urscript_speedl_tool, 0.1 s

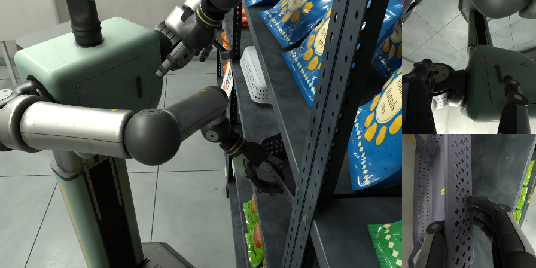R 191 744 715, 71 67 -21, -70 67 -24, 0, tips 0 -8 142, 23 6 145, 0 10 146, -23 10 147. L -61 447 852, -46 84 30, -58 -3 -81, 126, tips 0 76 145, 23 -74 147, 0 -74 147, -23 -74 147. Camera 1760, -1 62 78, 100 2 0

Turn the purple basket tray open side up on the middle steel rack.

speedl(in_tool([-0.007, 0.014, 0.033, -0.13, 0.12, 0.21]), a=5) # right
rq_move(255) # right
set_thumb([0.000, 0.000, 0.000]) # right
set_index([0.000, 0.000, 0.000]) # right
set_middle([0.000, 0.000, 0.000]) # right
set_ring([0.000, 0.000, 0.000]) # right
speedl(in_tool([0.000, 0.000, 0.000, 0.00, 0.00, 0.00]), a=5) # left
rq_move(0) # left
set_thumb([0.000, 0.000, 0.000]) # left
set_index([0.000, 0.000, 0.000]) # left
set_middle([0.000, 0.000, 0.000]) # left
set_ring([0.000, 0.000, 0.000]) # left
